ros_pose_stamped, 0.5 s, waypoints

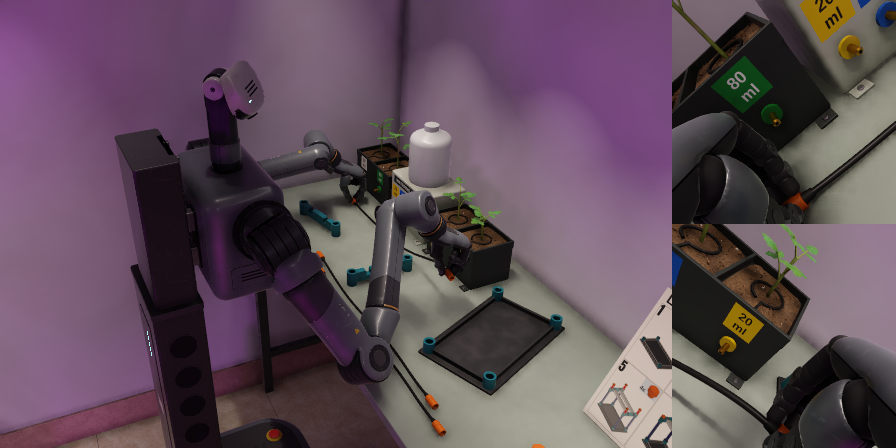R 515 -168 113, -1 -1 -100, 100 -4 -1, 7, tips 16 33 124, 24 56 124, 6 57 125, -13 42 57. L 549 397 23, 3 1 -100, -100 8 -3, 6, tips 17 -37 123, 25 -60 124, 6 -59 124, -13 -41 61. Base. Camera -315 -1310 1060, 37 78 -51, 90 -43 -1
right_pose: {position: {x: 0.5151, y: -0.1684, z: 0.1128}, orientation: {x: -0.722, y: -0.692, z: 0.009, w: 0.001}}
right_gripper: {position: 0.0073}
right_thumb: {thumb_x: 0.0164, thumb_y: 0.0325, thumb_z: 0.1236}
right_index: {index_x: 0.0243, index_y: 0.0558, index_z: 0.1244}
right_middle: {middle_x: 0.0056, middle_y: 0.0569, middle_z: 0.1246}
right_ring: {ring_x: -0.0135, ring_y: 0.0422, ring_z: 0.0566}
left_pose: {position: {x: 0.5492, y: 0.3967, z: 0.0234}, orientation: {x: -0.679, y: 0.734, z: -0.006, w: 0.016}}
left_gripper: {position: 0.0056}
left_thumb: {thumb_x: 0.0172, thumb_y: -0.0373, thumb_z: 0.1228}
left_index: {index_x: 0.0247, index_y: -0.0598, index_z: 0.1240}
left_middle: {middle_x: 0.0056, middle_y: -0.0591, middle_z: 0.1238}
left_ring: {ring_x: -0.0133, ring_y: -0.0413, ring_z: 0.0613}
base: {forward: 0.0000, left: 0.0000, turn_left: 0.000}

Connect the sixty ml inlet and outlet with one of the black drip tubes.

right_pose: {position: {x: 0.5153, y: -0.1679, z: 0.1126}, orientation: {x: -0.722, y: -0.692, z: 0.009, w: 0.001}}
right_gripper: {position: 0.0000}
right_thumb: {thumb_x: 0.0193, thumb_y: 0.0569, thumb_z: 0.1146}
right_index: {index_x: 0.0233, index_y: 0.0445, index_z: 0.1195}
right_middle: {middle_x: 0.0056, middle_y: 0.0452, middle_z: 0.1190}
right_ring: {ring_x: -0.0133, ring_y: 0.0414, ring_z: 0.0570}
left_pose: {position: {x: 0.5451, y: 0.3974, z: 0.0199}, orientation: {x: -0.679, y: 0.734, z: 0.008, w: 0.001}}
left_gripper: {position: 0.0133}
left_thumb: {thumb_x: 0.0175, thumb_y: -0.0334, thumb_z: 0.1228}
left_index: {index_x: 0.0249, index_y: -0.0646, index_z: 0.1243}
left_middle: {middle_x: 0.0056, middle_y: -0.0639, middle_z: 0.1240}
left_ring: {ring_x: -0.0133, ring_y: -0.0402, ring_z: 0.0623}
base: {forward: 0.0000, left: 0.0000, turn_left: 0.001}
